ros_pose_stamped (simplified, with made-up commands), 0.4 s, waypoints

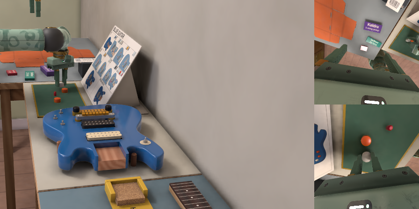R 521 3 29, 0 0 -100, -95 -31 0, 25. L 490 320 292, 0 0 -100, 0 -100 0, 110. Base. Camera -8 -1820 627, 46 82 -34, 88 -47 7
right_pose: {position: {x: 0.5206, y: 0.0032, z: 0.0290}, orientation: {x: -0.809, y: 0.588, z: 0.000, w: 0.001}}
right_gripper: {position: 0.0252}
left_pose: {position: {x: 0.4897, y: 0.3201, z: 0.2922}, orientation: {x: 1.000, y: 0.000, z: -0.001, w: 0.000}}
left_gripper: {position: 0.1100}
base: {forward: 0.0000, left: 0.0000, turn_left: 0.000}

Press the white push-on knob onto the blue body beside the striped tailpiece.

right_pose: {position: {x: 0.4789, y: -0.1386, z: 0.0721}, orientation: {x: -0.809, y: 0.588, z: 0.001, w: 0.001}}
right_gripper: {position: 0.0170}
left_pose: {position: {x: 0.4896, y: 0.3197, z: 0.2924}, orientation: {x: 1.000, y: 0.001, z: 0.000, w: 0.000}}
base: {forward: 0.0000, left: -0.0001, turn_left: 0.000}
